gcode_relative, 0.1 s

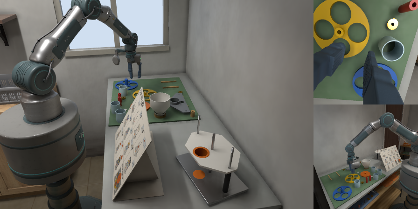R 446 499 143, 0 -1 -100, -97 23 -1, 36. Base. Camera 404 -948 733, 12 86 -49, 99 -15 -1

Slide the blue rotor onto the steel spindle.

G91 G1 X-8.8 Y28.0 Z-4.4 A-0.1 B-0.1 C2.3 S35.9
